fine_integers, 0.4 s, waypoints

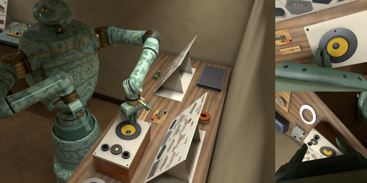R 465 -124 239, 40 13 -91, -91 19 -37, 96. L 513 105 145, 1 0 -100, -1 -100 0, 8. Base. Camera 1134 -411 963, -59 52 -62, 66 76 0
46497,-12369,23888,-17613,20913,-2257,9635,51292,10454,14504,31389,-93,85,780,0,0,0

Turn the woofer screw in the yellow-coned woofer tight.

46487,-12346,23972,-17612,20909,-2287,9635,51108,10424,14506,28041,-14129,94,0,-9,-61,-2
